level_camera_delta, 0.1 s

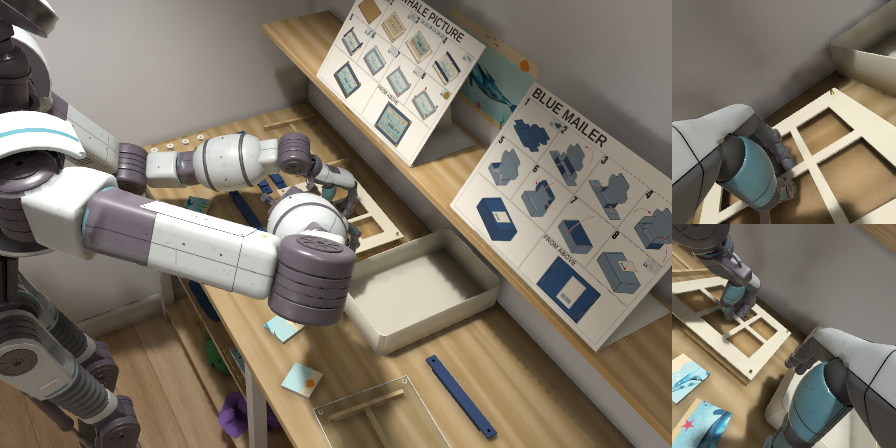R 39 1208 1178, -1 100 0, 78 1 63, 119, tips 21 -14 152, 30 130 154, 6 130 155. L 77 1298 1444, 5 100 0, -89 4 -45, 8, tips 21 -44 153, 34 -73 155, 9 -72 154. Base. Camera 1342, 4 68 73, 100 -5 0

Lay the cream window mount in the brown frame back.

R500500500500500500500t500500500i500500500 L500509500500500500492t500490497i499504498m499506497
